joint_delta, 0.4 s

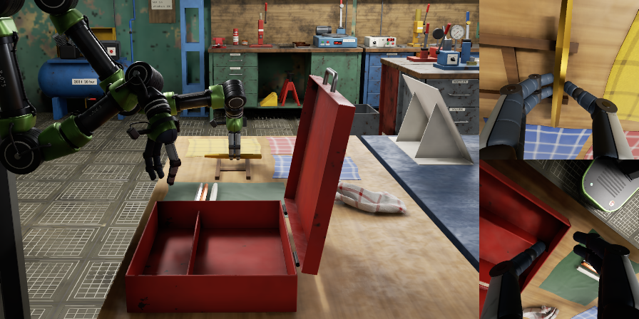R joints -3 0 126 -32 -98 -139, 464 -256 145, 0 -1 -100, -64 77 -1, 43, tips 0 -30 145, 12 30 147, -12 30 147. L joints 7 26 72 -40 -92 -99, 619 356 34, 0 0 -100, -2 100 0, 13, tips 0 14 144, 12 -16 146, -12 -16 146. Torso joints 680. Base. Camera 671 -1552 545, -2 96 -27, 100 2 0

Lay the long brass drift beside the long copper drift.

R500499500500500500501t500500500i500499500m500499500 L453468605505475414487t500485494i500512495m500513495 B500500500
